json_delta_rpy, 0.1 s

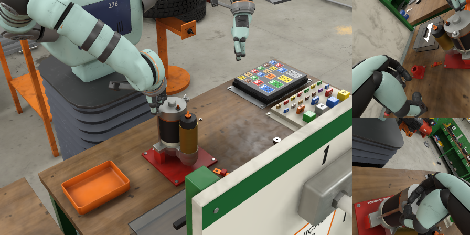R 420 -48 182, 0 0 -100, -58 82 0, 1, tips 15 28 91, 15 47 93, 5 36 62. L 443 213 252, 0 0 -100, -77 64 0, 15, tips 14 -20 91, 14 -59 92, 6 -37 62. Base. Camera 1133 -520 795, -64 48 -60, 62 79 -3

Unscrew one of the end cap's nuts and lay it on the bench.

{"right": {"grip": 0.00, "middle": {"middle_x": 0.0, "middle_y": 0.0, "middle_z": -1.0}}}
